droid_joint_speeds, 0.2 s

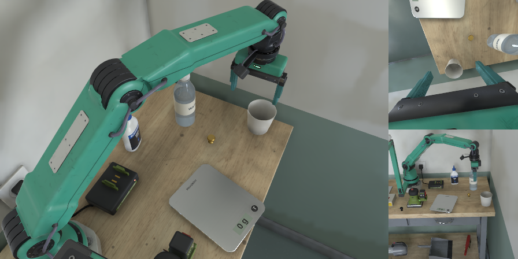R joints 26 40 56 83 -26, 527 -259 235, 2 -1 -100, 0 100 -1, 103. Camera -53 -377 828, 54 27 -80, 45 -89 0

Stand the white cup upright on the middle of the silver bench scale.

[-0.05, 0.69, -0.78, 0.06, 0.06, 0.06]
